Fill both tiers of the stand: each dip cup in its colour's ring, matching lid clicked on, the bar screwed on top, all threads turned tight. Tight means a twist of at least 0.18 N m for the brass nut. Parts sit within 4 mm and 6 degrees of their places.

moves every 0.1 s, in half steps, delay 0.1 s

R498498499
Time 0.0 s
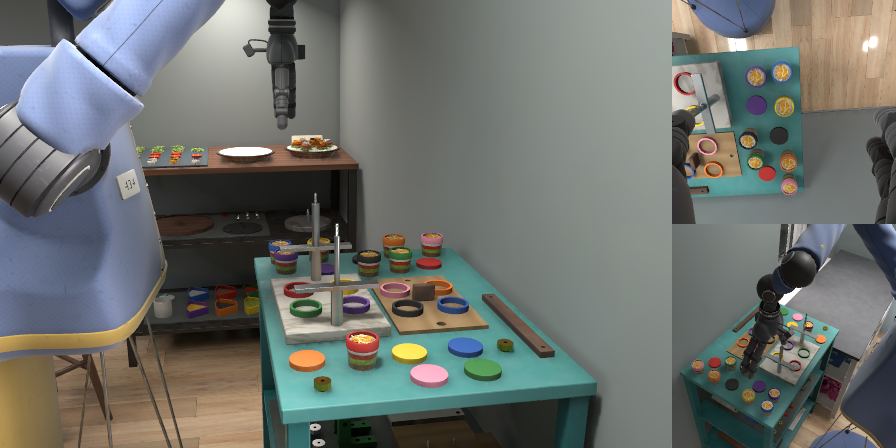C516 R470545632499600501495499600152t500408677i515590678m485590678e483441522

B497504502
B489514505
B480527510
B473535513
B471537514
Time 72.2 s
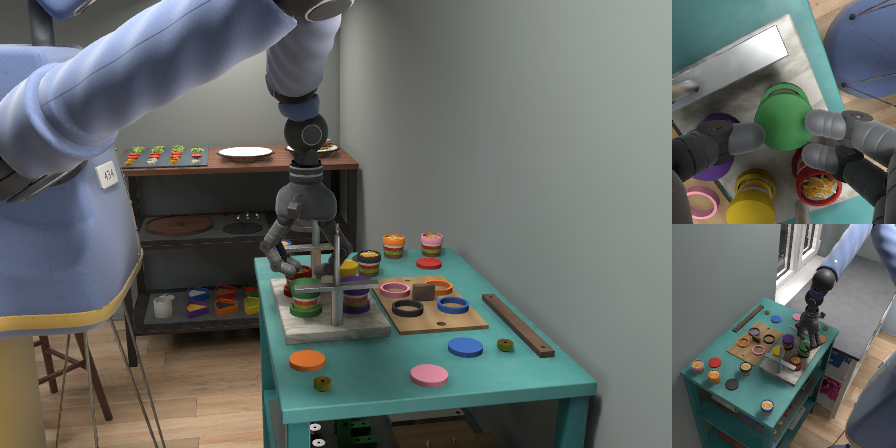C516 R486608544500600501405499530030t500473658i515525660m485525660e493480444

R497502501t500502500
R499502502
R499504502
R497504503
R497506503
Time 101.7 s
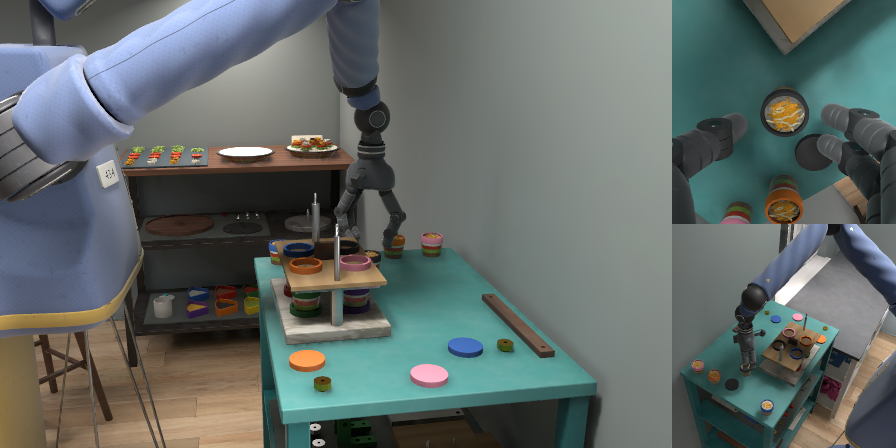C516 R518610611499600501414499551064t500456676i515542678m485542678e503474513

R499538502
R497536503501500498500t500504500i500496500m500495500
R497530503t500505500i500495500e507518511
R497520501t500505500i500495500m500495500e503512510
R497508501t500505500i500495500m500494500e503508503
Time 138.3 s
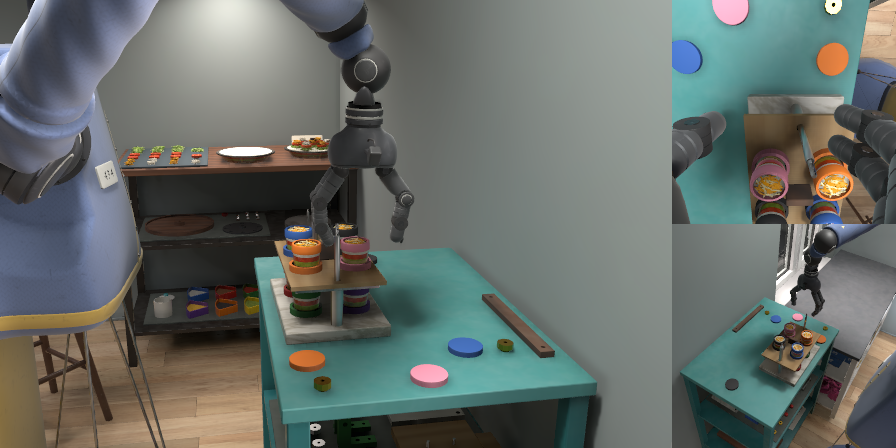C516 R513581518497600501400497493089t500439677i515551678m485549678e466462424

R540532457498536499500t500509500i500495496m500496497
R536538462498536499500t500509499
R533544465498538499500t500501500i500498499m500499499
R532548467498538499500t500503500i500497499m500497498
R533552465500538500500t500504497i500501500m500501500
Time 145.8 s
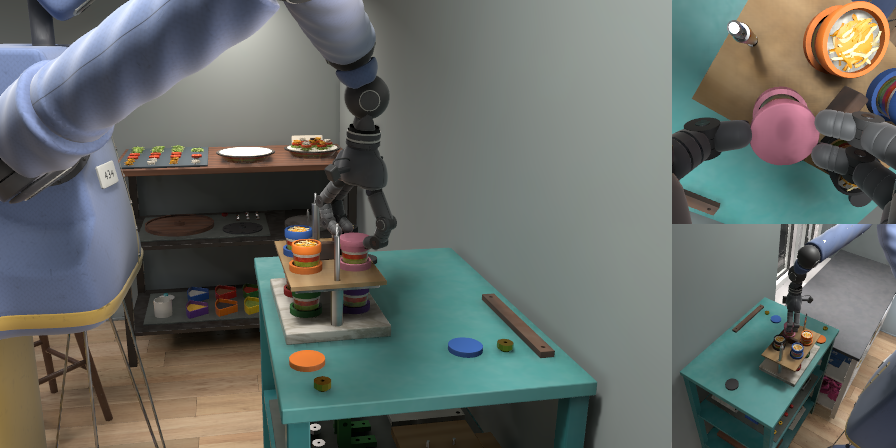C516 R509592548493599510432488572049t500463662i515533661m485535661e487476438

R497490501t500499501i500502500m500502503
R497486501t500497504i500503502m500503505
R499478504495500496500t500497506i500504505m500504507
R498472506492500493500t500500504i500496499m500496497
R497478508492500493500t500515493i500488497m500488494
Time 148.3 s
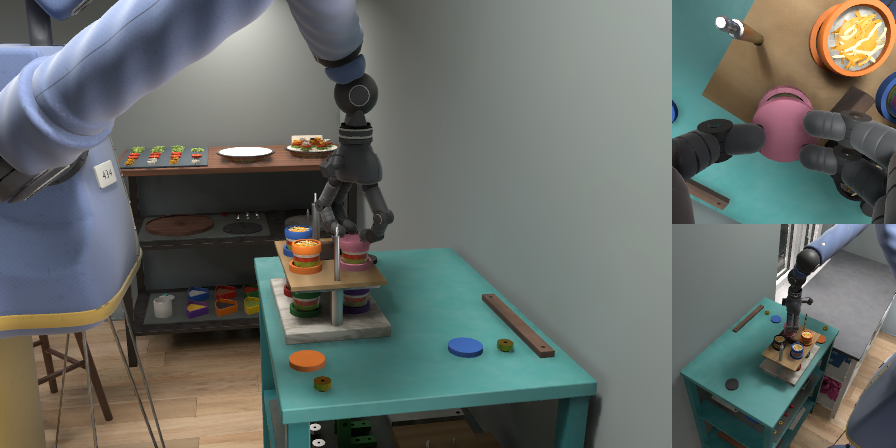C516 R509592549500600501431499573027t500474656i515524657m485523657e489471446

Rt500509498i500493499m500493499
Rt500507499
R501518498t500503501i500495501m500495501
R501508496t500500502m500497502
R499498497t500498503i500499503m500500503
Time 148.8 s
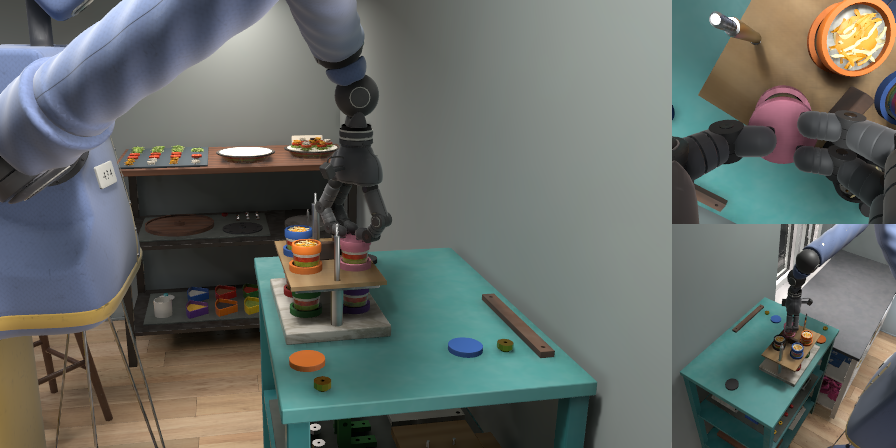C516 R509592549499600502431498572013t500483654i515519655m485518655e489472446

R497486501t500497503i500501503m500501503
R498470512498502499500t500493507i500506506m500506506
R499456527500504500500t500484513i500512509m500512509e494474519
R501454559500510500500t500477514i500522514m500522514e504472546
R504460588500518500500i500519511e518478572
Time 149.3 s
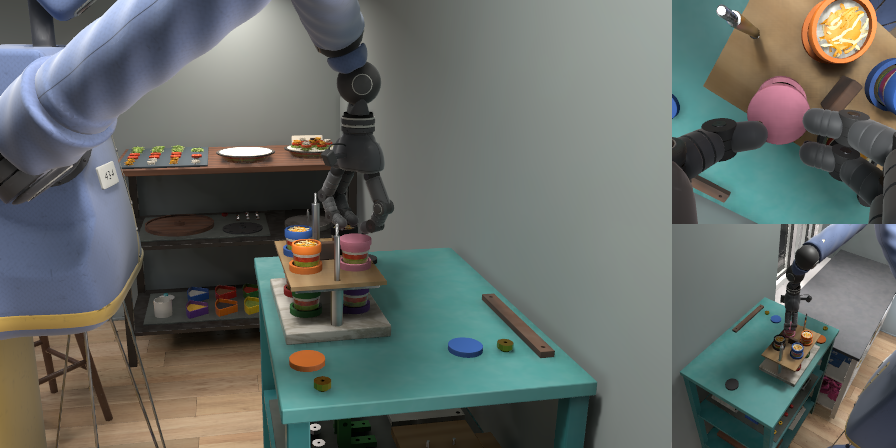C516 R510584555499600501434498575042t500467668i515531667m485531667e488467451

R507472604500524500500m500513506e528488586
R509478609502526501500i500505502m500505502e529494588
R508486608503526499500t500497501e529502588
R506494606503528499500t500500499e529510590
R506510608502530501500t500499500e530520591
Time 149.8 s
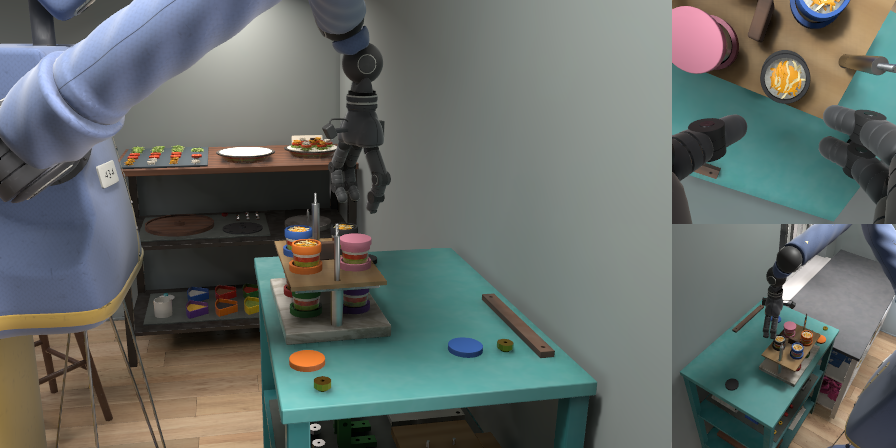C516 R512580583499600502454498589065t500456672i515543674m485543674e495465477

R506526606502530501500e533530589
R508540600503528499500e535540584
R508554596504528499500e536548580
R505566586504530499500
R505572580503530497500
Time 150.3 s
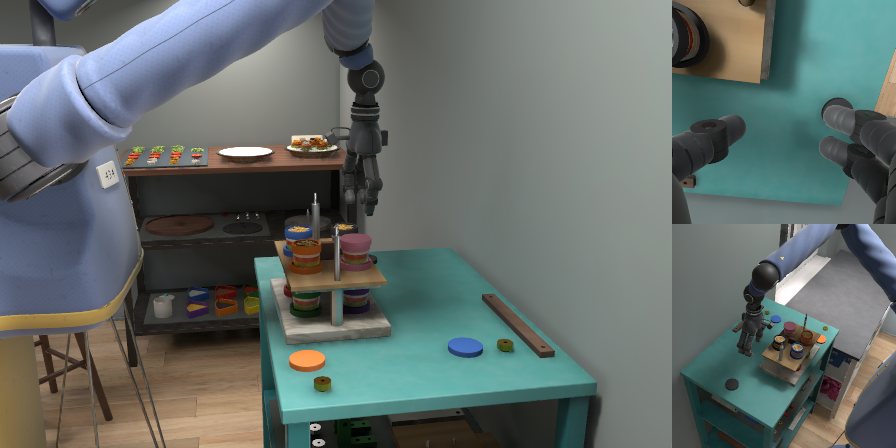C516 R515592609499600503480496598066t500455672i515543674m485543674e504475501

R505576578503528497500
R506578576503526499500
R505576572503522499500e522564567
R503570566503520497500e515556560
R502552551503516497500e510544544
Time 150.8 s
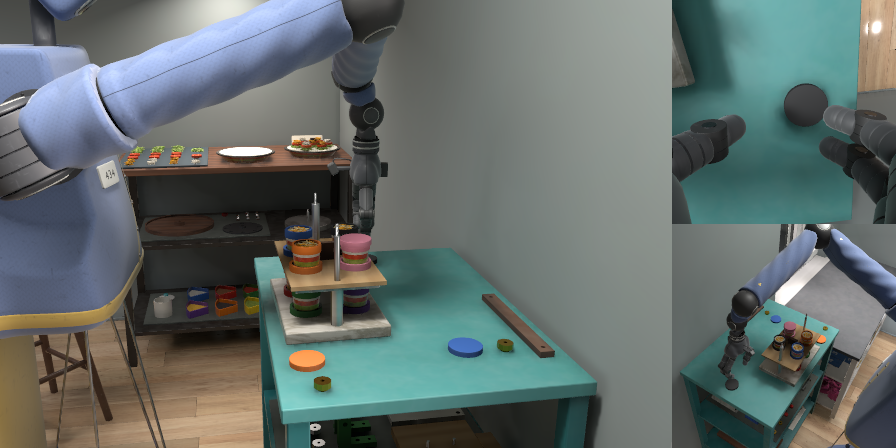C516 R516612629500600505503495600066t500455672i515543674m485543674e510490521

R501536534503510499500
R501516515
R499504504
hold
hold
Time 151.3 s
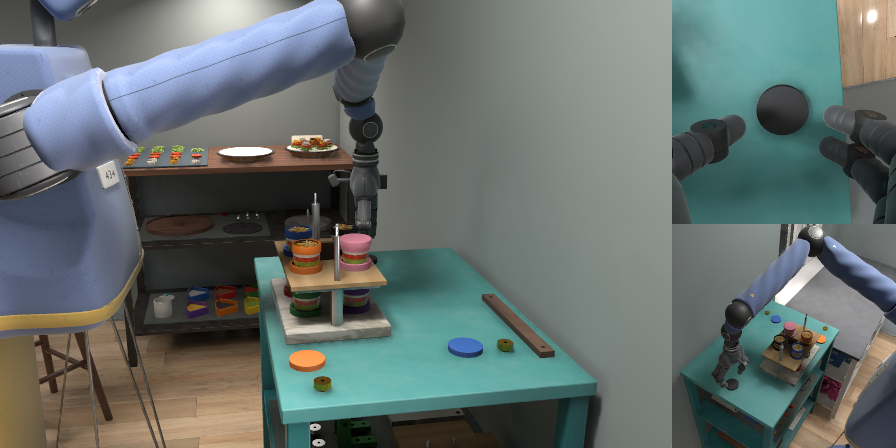C516 R517617633501600506508494600066t500455672i515543674m485543674e510495525

hold
hold
R497514501
R497528501
R497536501
R497536501
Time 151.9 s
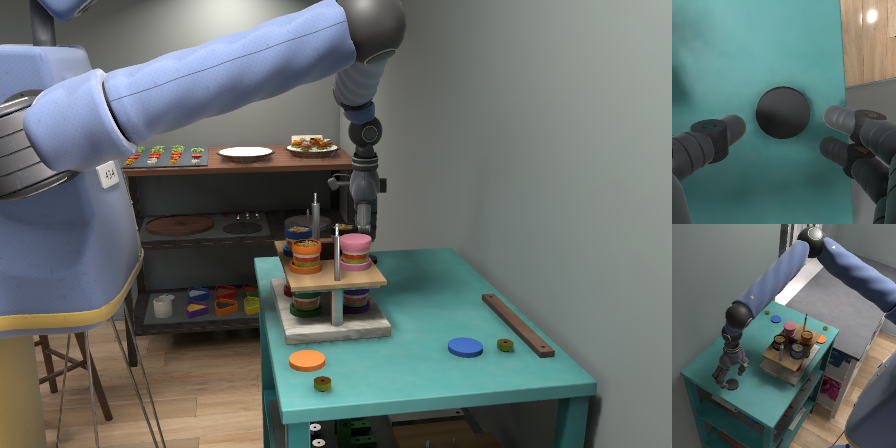C516 R517621633501600506508494600066t500455672i515543674m485543674e512498526

R497530501
R497518501t500503496i500496494m500496494
R497512501t500505492i500495492m500495492
R497512501i500496493m500496493e502506501
R497510501t500503495i500496493m500496493
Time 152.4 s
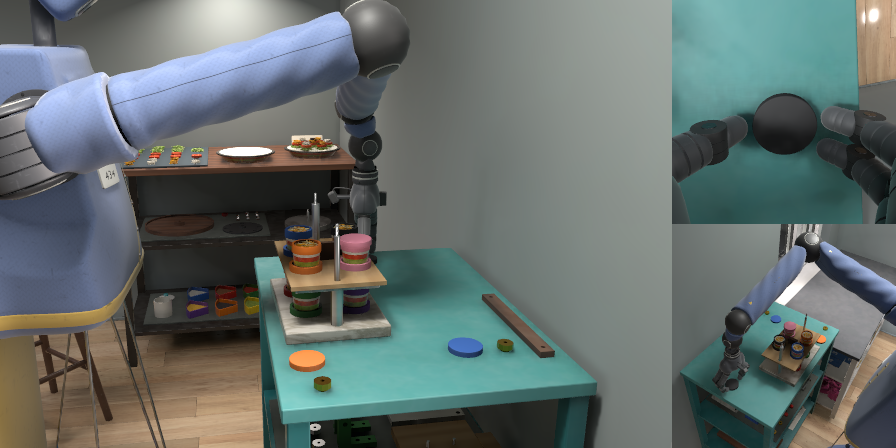C516 R517628633501600506508494600057t500459667i515538667m485539667e513502527

R497508501t500502497i500496494m500496494
R497510501t500501497i500496495m500495495
R499508502t500502497i500496498m500496498
R499506502t500500501i500496499m500501500
R499502504502500501500t500504502i500498499m500498499
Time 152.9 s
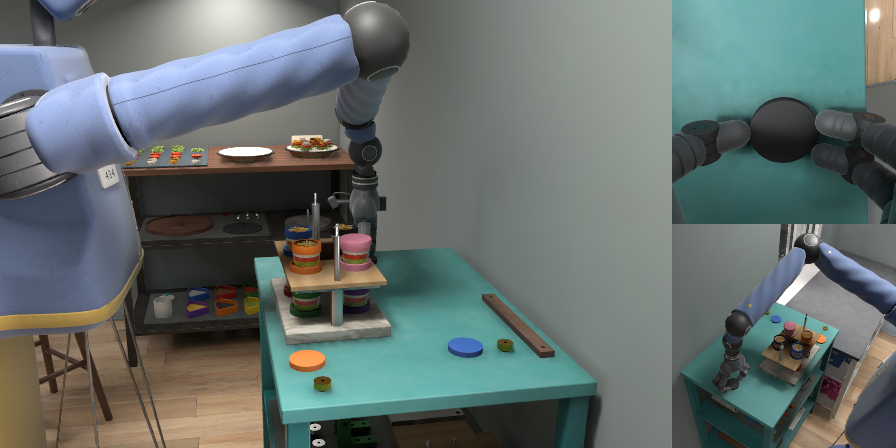C516 R517630633501600506508494600051t500461661i515534660m485534661e513503527

Rt500510501i500494498m500494498
R497502503t500515499i500491497m500490497
Rt500514498
Rt500515494i500488496m500487496
Rm500487495
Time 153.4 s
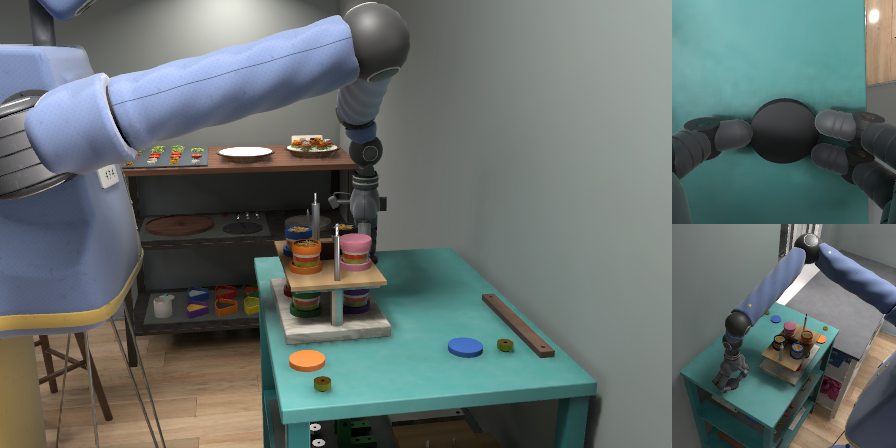C516 R517630633500600506508494600049t500463663i515534661m485535661e513503527

Rt500514494
R497500501
R497486501
R498466499
R496438488498504499500
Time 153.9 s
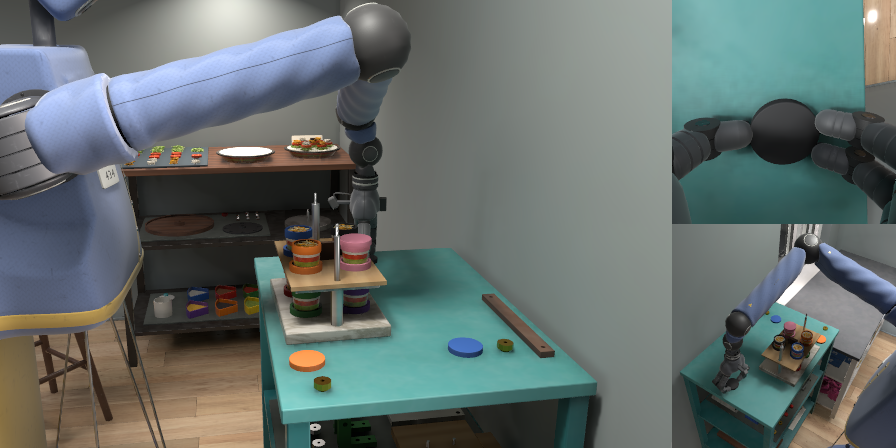C516 R517629633500600507508493599049t500463661i515534661m485535661e513502526

R491420476498508499500e490450467
R489410463500510500500e488444454
R488408454500514500500e488446443
R487410451500516500500e486452440
R487408451500518500500e483452444
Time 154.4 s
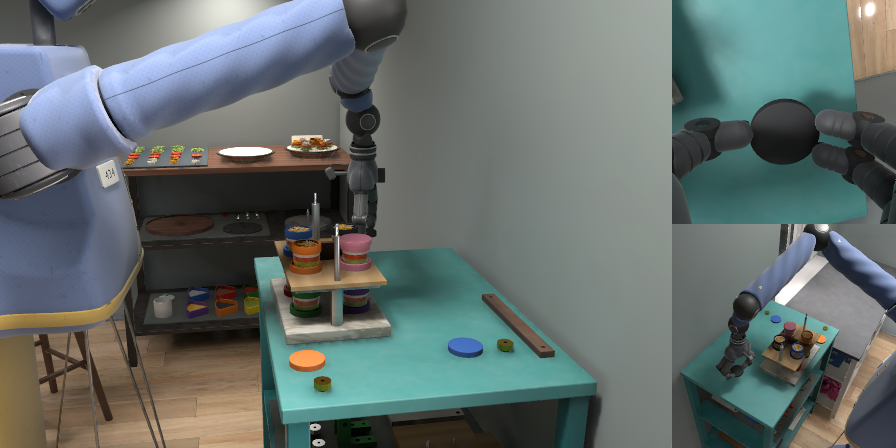C516 R515607624502600507517493598049t500463661i515534661m485535661e509487512

R486410453498518499500e481452445
R487410451499520497500e479452444
R484412448498520499500e478454440
R485420440500520500500e473452436
R482444428500520500500e463440430
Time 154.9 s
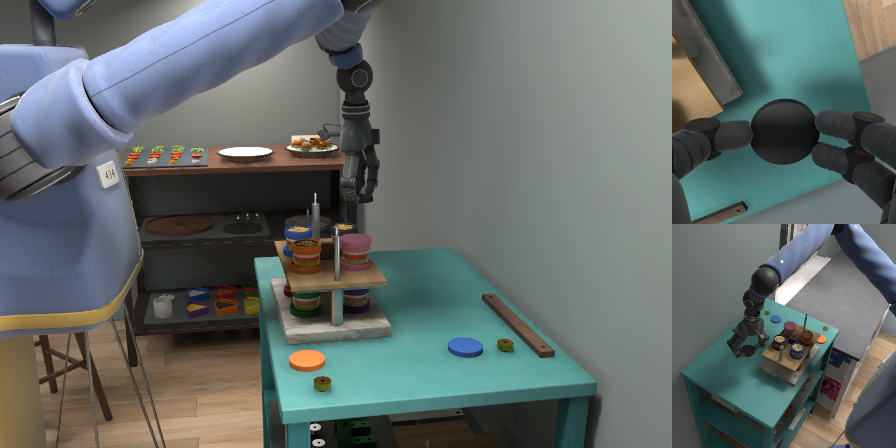C516 R512583610505600507534492594049t500463661i515534661m485535661e503473496

R478468414498520499500e464452420
R475490405498518499500e477484412
R478504404498516499500e487506407
R479510406498516499500e488510411
R480508417497514501500t500513496e487510420
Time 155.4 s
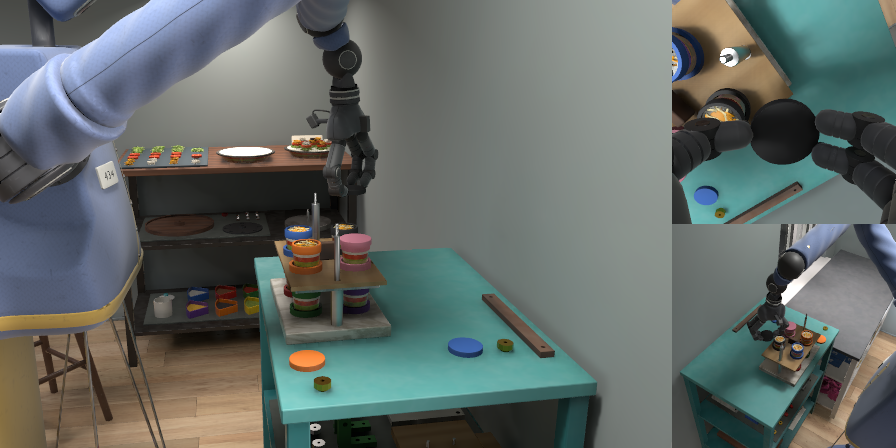C516 R506579585507600506549491587049t500463661i515534661m485535661e496467472

R483506437497510501500e490510437
R488504460e493508458
R494502481498502499500
R496498494
hold
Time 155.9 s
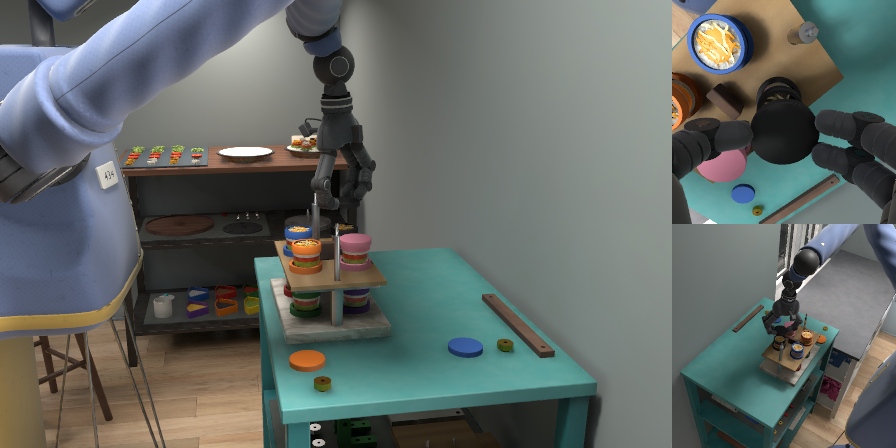C516 R504580572508600505555491583049t500463661i515534661m485535661e494469463

hold
R497516503504500501500
R497534503506500500500
R499544502
R499540502502500501500
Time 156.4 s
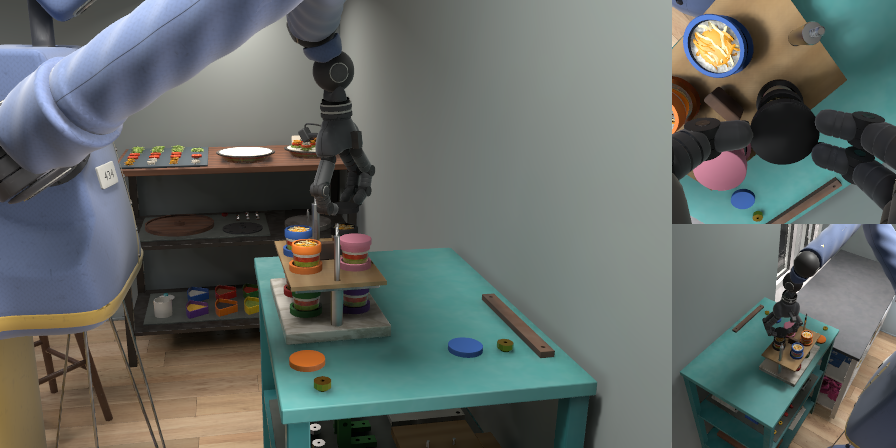C516 R504585572507599508555490583049t500463661i515534661m485535661e496474461

R497532503e512522496
R497522503e508514496
R497510503501500498500e504508495
hold
hold
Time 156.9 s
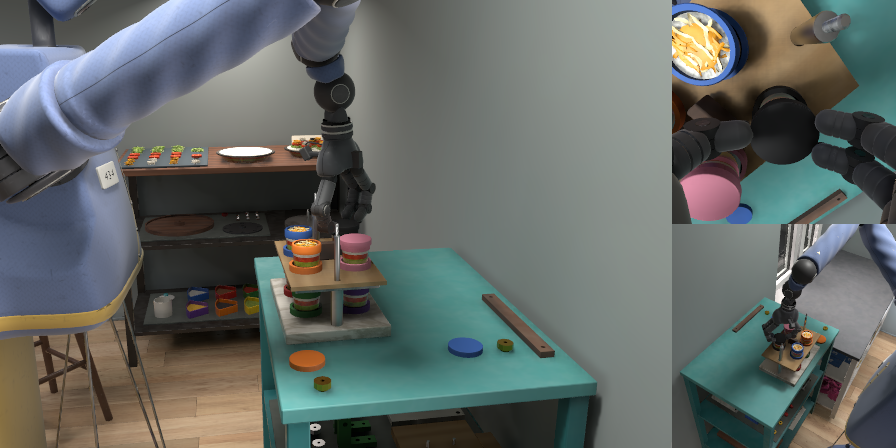C516 R504592573507599508555489583049t500463661i515534661m485535661e498476461

R497496501t500509497i500490496m500489496
R497494501t500503500i500497499m500496499
R497490501t500499501i500501501m500501501
R497486501t500498503i500502504m500502504
R499478502497500503500t500497505i500504506m500504506
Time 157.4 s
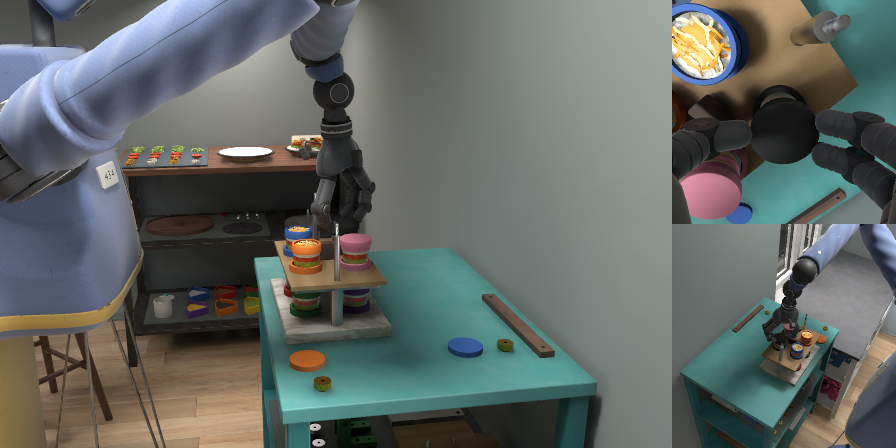C516 R504591573507599509555489583051t500462662i515535662m485535662e497476461

R499472502494500506500t500500502i500496497m500500499
R499478502491500508500t500503495i500489495m500500499
R497488501494500506500t500503494m500501500
R497496501494500506500t500502495i500500499m500499498e499488516
R499500502494500506500t500506496i500503499m500494496e493478521
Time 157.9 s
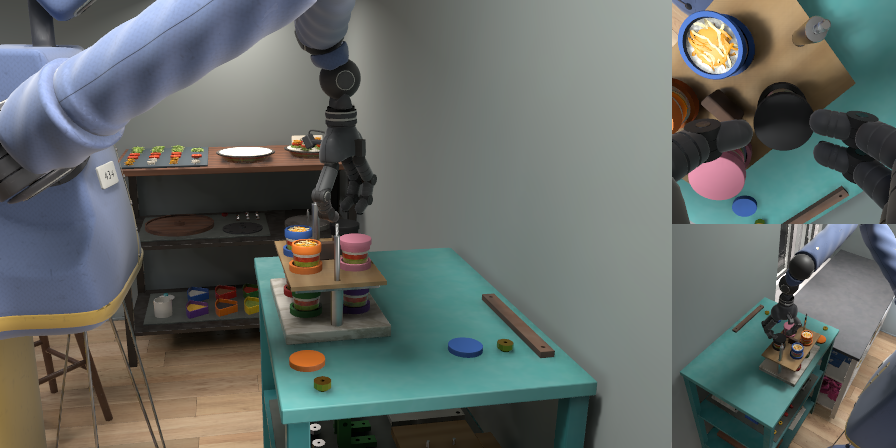C516 R504586572502600504555496583047t500463661i515527660m485538664e497472465

R499502504t500501499i500497500m500497496e492476518
Rt500508500m500491498e491482508
R497500501t500508500m500494499
R498504499t500507500m500495500
R498504499i500499500m500495500
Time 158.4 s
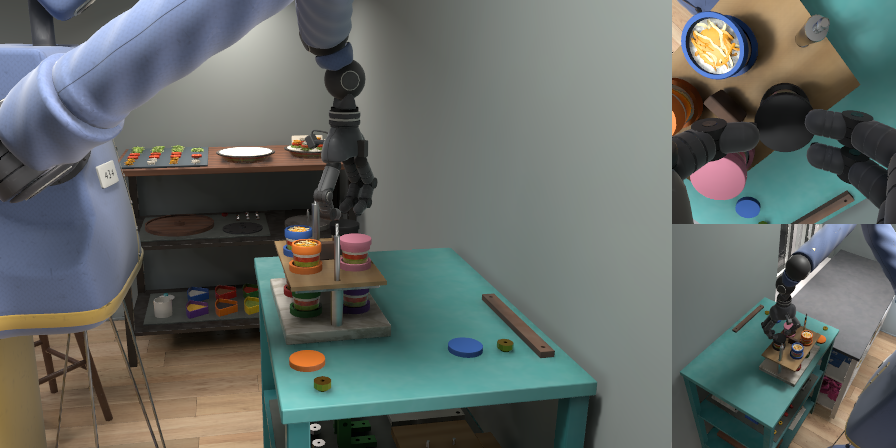C516 R504587572499600501555499583032t500472659i515525660m485528660e495468468

R497504501t500498499i500498499m500499499
R497506503t500503498i500494498m500495498
R497508503t500499500i500499500m500499500
R497512503t500505499i500497499m500496499
R497514501t500500501i500503501m500500501
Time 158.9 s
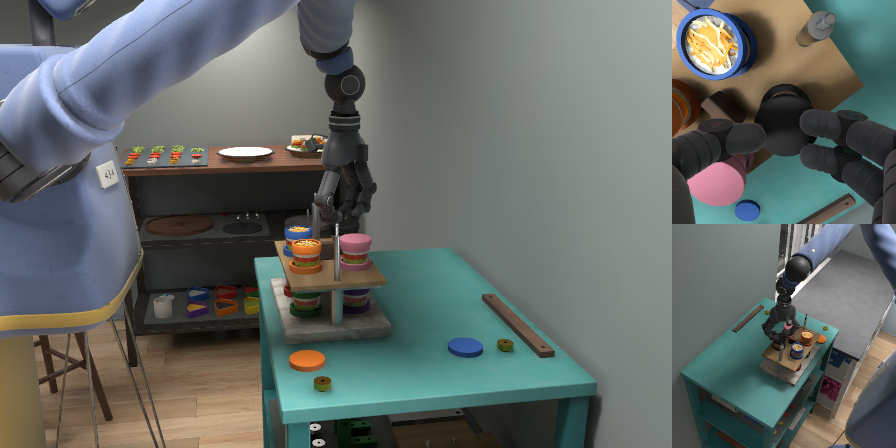C516 R504590572499600501555499583026t500474658i515522659m485524659e496469468

R497516501
R497518501
R497526501t500499502i500504502
R497530501m500502503e508514507
R497530501t500498504e508514507
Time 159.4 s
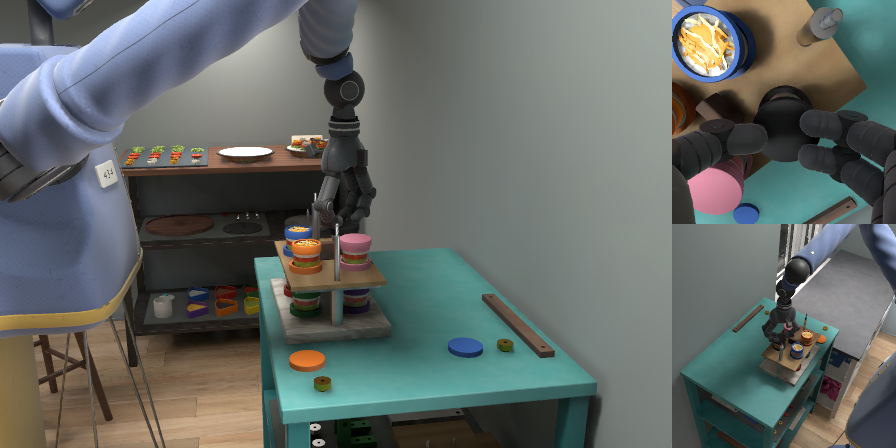C516 R504592572500600501555499583025t500475656i515522658m485523658e497470468

Ri500505504m500502504
R497530501t500498505m500502505
Rt500498506i500506505
Rm500503505
R497524501i500507506m500503506
R497516501t500497507i500508506
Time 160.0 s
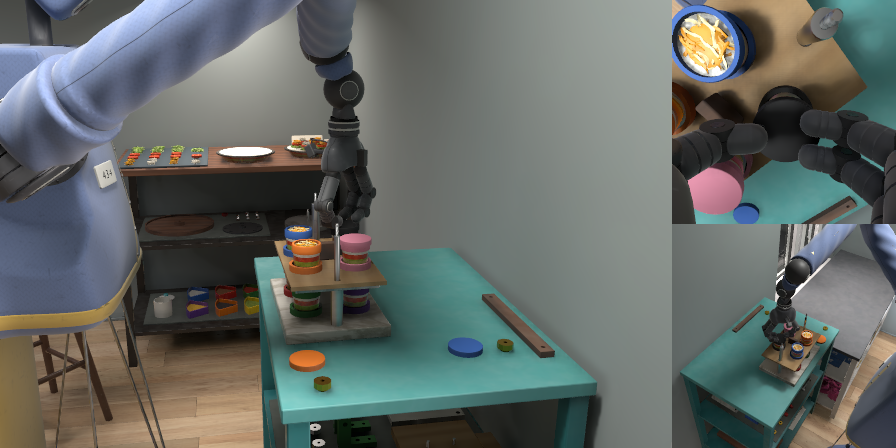C516 R504591572500600501555499583024t500476657i515522658m485523658e496470468

R497504501m500504506
R498494499t500492506i500513505m500509505
R494476492500496500500t500482505i500522505m500520506
R491458478500492500500t500474510i500530513m500530514
R483444450500478500500t500482510i500516511m500518511e459470440
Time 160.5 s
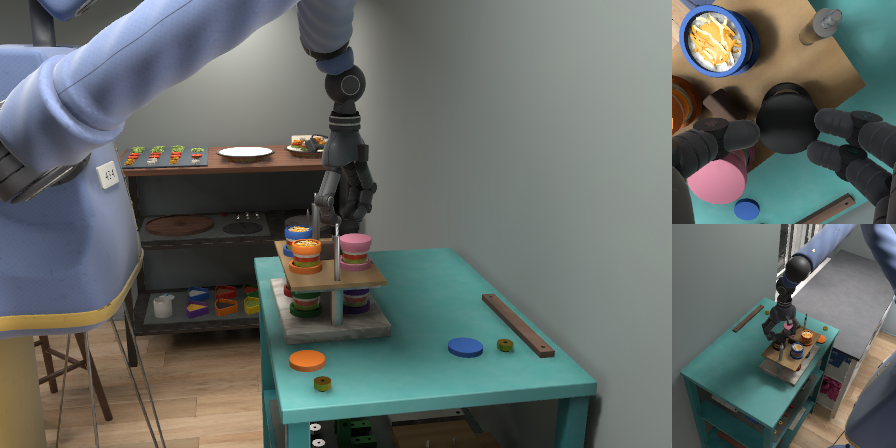C516 R504587570500600501553499585060t500460666i515544668m485541669e494468465

R478440423500464500500t500495506i500501506m500504505e446468416
R476442409501456498500i500492500m500494499e439476399
R475446405500452500500i500493499m500495499e438484397
R476456403499450502500t500503499e435492398
R477462401499446502500t500501500m500499500e434500397
